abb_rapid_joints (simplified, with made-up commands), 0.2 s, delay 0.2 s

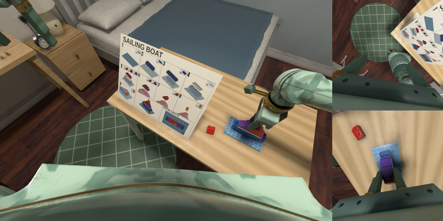R joints 64 72 -75 127 105 -103 -154, 346 -340 93, -7 -2 -100, 87 -50 -5, 31. L joints 133 68 -102 109 157 -131 90, 415 329 379, 0 0 -100, 0 -100 0, 110. Torso joints 282. Base. Camera 139 -21 560, 47 4 -88, 5 -100 -2
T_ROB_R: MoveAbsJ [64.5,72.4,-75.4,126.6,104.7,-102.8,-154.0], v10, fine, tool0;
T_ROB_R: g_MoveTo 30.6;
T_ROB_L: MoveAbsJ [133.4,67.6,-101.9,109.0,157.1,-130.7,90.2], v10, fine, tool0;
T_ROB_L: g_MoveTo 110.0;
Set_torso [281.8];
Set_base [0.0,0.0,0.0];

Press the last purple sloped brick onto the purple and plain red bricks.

T_ROB_R: MoveAbsJ [61.4,74.5,-75.0,128.5,97.6,-96.6,-156.2], v80, fine, tool0;
T_ROB_R: g_MoveTo 0.2;
T_ROB_L: MoveAbsJ [133.4,67.5,-101.9,108.9,157.1,-130.7,90.2], v10, fine, tool0;
Set_base [0.0,0.1,0.0];
